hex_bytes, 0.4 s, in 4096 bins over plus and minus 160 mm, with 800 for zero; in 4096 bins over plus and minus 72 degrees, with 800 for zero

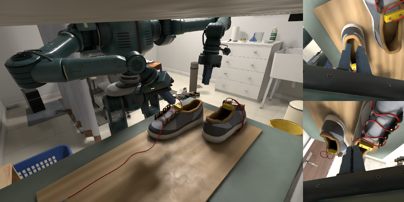R 63 269 534, 58 79 21, -75 41 53, 3. L 234 246 666, -10 99 -6, 13 -5 -99, 12. Base. Camera 447, -2 45 89, 100 6 0

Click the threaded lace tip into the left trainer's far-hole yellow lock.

6FD8628DF7B173CAB0FFF6DF746845795794BF6E31800800800
